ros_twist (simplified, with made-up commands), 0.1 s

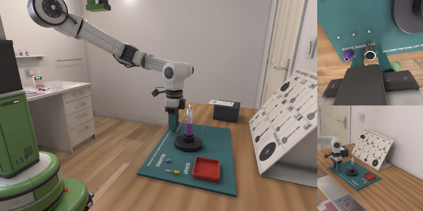R 794 112 32, 0 0 -100, 0 -100 0, 37. Base. Camera 965 -584 340, -31 90 -29, 95 32 0

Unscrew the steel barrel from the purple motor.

twist: {linear: {x: 0.003, y: 0.001, z: 0.074}, angular: {x: 0.00, y: 0.00, z: 0.00}}
gripper: {position: 0.037}
cmd_vel: {linear: {x: 0.000, y: 0.000}, angular: {z: 0.00}}
